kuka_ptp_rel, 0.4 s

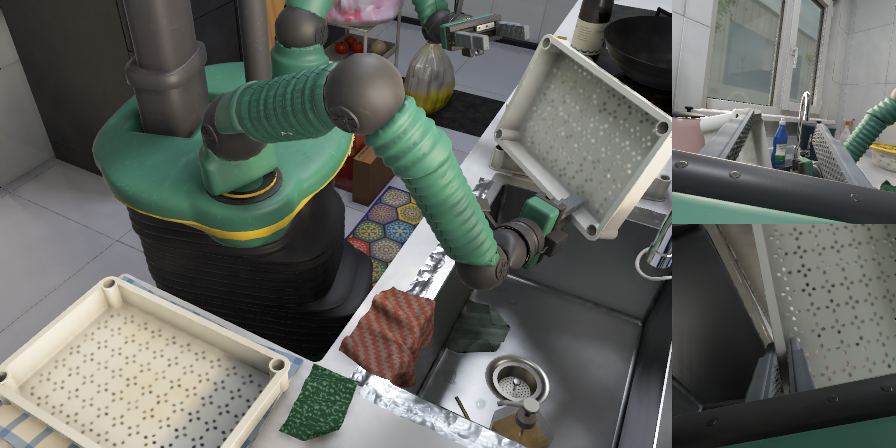R joints 36 53 22 105 92 62 -65, 611 -114 277, 57 81 -13, 12 7 99, 11. L joints 70 38 50 135 89 78 11, 463 108 468, 48 -83 29, -85 -52 -10, 70. Torso joints 490. Base. Camera 390 -960 901, -16 74 -65, 98 21 0

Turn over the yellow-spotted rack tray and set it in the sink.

R: PTP_REL {A1 -2.74, A2 -12.96, A3 -1.93, A4 6.90, A5 -1.44, A6 -11.67, A7 16.44}
R: GRIP(0.3)
L: PTP_REL {A1 -2.32, A2 -12.05, A3 0.89, A4 -3.99, A5 -2.75, A6 -8.98, A7 10.55}
L: GRIP(50.0)
